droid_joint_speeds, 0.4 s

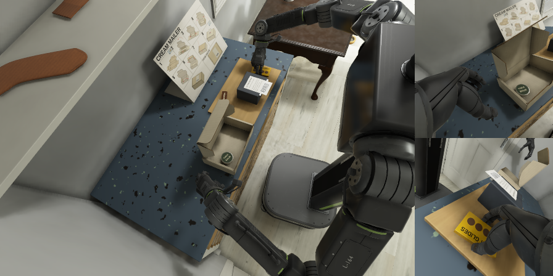R joints 34 58 -57 57 114 -73 -107, 412 -408 825, -9 1 -100, 4 100 0, 49, tips 13 11 105, 20 72 105, 5 73 105, -8 33 50, -18 33 45. L joints 0 52 -3 118 68 -65 13, 442 256 1002, -10 -33 -94, -95 30 0, 56, tips 12 -6 105, 18 -74 105, 3 -74 105, -10 -74 102, -24 -76 91. Torso joints 833. Base. Camera 313 391 1759, 25 -34 -91, -94 -31 -14

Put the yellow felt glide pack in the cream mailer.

[0.02, 0.10, -0.01, 0.15, 0.03, 0.00, 0.08, 0.58, 0.000, 0.000, 0.000, 0.000, 0.000, 0.000, 0.000, 0.000, 0.000, -0.002, 0.002, -0.001, -0.001, 0.002, -0.001, 0.00, 0.00, 0.00, 0.00, 0.00, 0.00, 0.00, 0.31, 0.000, 0.000, 0.000, 0.000, 0.000, 0.000, 0.000, 0.000, 0.000, 0.000, 0.000, 0.000, 0.000, 0.000, 0.000, 0.001, 0.000, 0.000, 0.000]
